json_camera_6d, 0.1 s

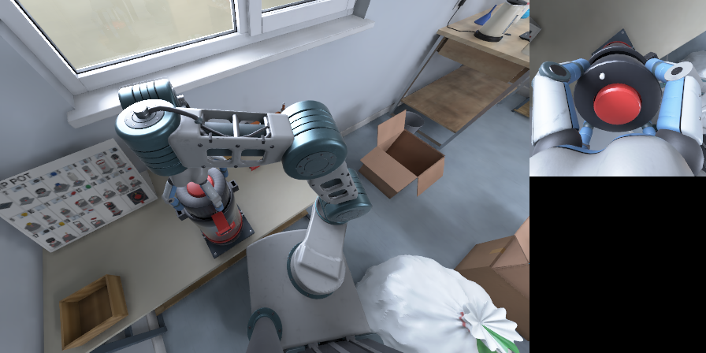R -169 32 511, 0 54 84, 69 61 -39, 123, tips 0 -70 158, 71 0 158, 0 72 158, -72 0 158. Base. Camera 783, 0 -54 -84
{"arm": {"position": [-0.169, 0.032, 0.511], "rotation": [0.721, -0.587, 0.369, 0.693, 0.607, -0.389], "gripper": 0.123, "thumb": [0.000, -0.070, 0.158], "index": [0.071, 0.000, 0.158], "middle": [0.000, 0.072, 0.158], "ring": [-0.072, 0.000, 0.158]}, "base": [0.000, 0.000, 0.000]}

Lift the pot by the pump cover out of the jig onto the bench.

{"arm": {"position": [-0.169, 0.033, 0.513], "rotation": [0.721, -0.586, 0.370, 0.693, 0.607, -0.389], "gripper": 0.109, "thumb": [0.000, -0.048, 0.158], "index": [0.035, 0.000, 0.156], "middle": [0.000, 0.035, 0.156], "ring": [-0.035, 0.000, 0.156]}, "base": [0.000, 0.000, 0.000]}
